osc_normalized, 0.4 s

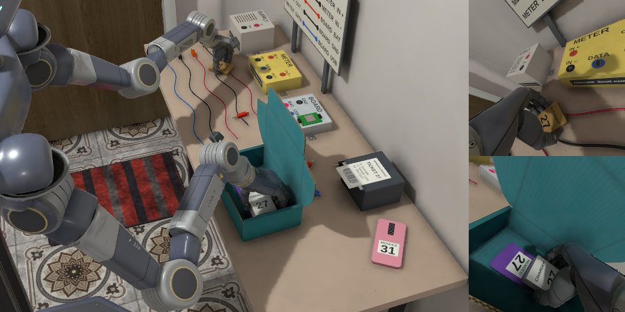R 552 -29 32, -1 4 -100, 100 7 0, 60, tips 15 9 125, 21 84 126, 4 84 125, -13 84 121, -27 86 109. L 626 588 15, -4 5 -100, -71 -70 -1, 46, tips 15 -15 124, 21 -76 125, 4 -75 125, -12 -75 122, -28 -72 109. Base. Camera 202 -978 1118, 21 70 -68, 96 -29 0

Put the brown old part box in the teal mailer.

[0.005, 0.004, 0.312, 0.000, 0.000, 0.000, -0.24, 0.000, 0.000, 0.000, 0.000, 0.000, 0.000, 0.000, 0.000, 0.000, 0.000, 0.000, 0.000, 0.000, 0.000, 0.000, -0.003, 0.000, 0.125, 0.000, 0.000, 0.000, 0.36, 0.000, 0.000, 0.000, -0.001, 0.007, -0.002, 0.000, 0.017, -0.002, 0.000, 0.000, 0.000, 0.000, 0.000, 0.000, 0.000, 0.000, 0.000]
